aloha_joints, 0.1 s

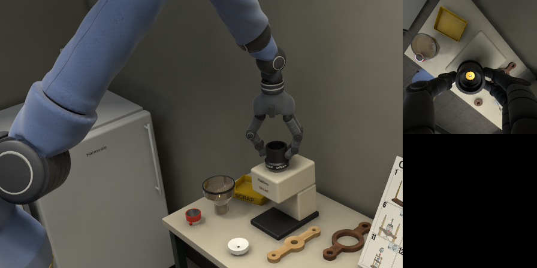R joints -17 144 -26 112 -26 31 -140, 556 -689 248, 0 1 -100, -4 -100 -1, 49, tips 0 -37 176, 15 35 178, -15 35 178. Torso joints 667. Camera -823 -811 1008, 87 21 -45, 17 -98 -12
[-0.303, 2.511, -0.453, 1.963, -0.446, 0.543, -2.445, 0.32, 0.000, -0.037, 0.176, 0.015, 0.035, 0.178, -0.015, 0.035, 0.178, 0.667]

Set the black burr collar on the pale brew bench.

[-0.277, 2.496, -0.446, 1.964, -0.476, 0.545, -2.458, 0.23, 0.000, -0.021, 0.172, 0.015, 0.022, 0.175, -0.015, 0.023, 0.175, 0.668]
